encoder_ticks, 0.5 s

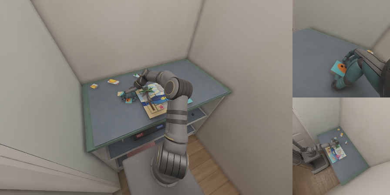R joints 38 48 36 81 25 71 -81, 494 39 17, -33 28 -90, 38 91 14, 30, tips 13 10 91, 13 69 91, 5 37 62. Torso joints 474. Base. Camera 12 126 585, 61 -28 -74, -41 -91 0
2482,2591,2459,2967,2330,2859,1128,30,13,10,91,13,69,91,5,37,62,474,0,0,2048

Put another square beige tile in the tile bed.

2481,2594,2458,2968,2329,2855,1126,22,14,16,90,14,64,91,5,37,62,474,0,0,2048
